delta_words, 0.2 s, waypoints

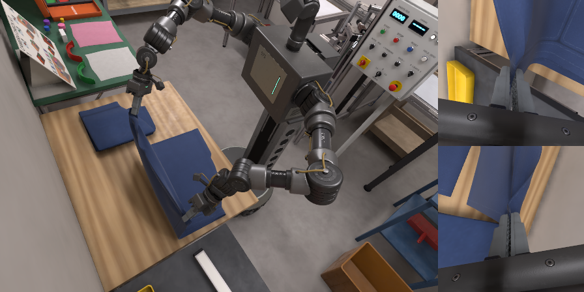R -194 757 698, -17 86 -49, -29 -52 -81, 3. L 44 895 340, -55 76 -34, 65 65 40, 6. Base. Camera 1048, 14 79 60, 98 -18 0

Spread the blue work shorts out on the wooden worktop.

R left 1 away 2 tipaway 0 close 3 L right 1 down 1 tipaway 0 open 1 B500500500
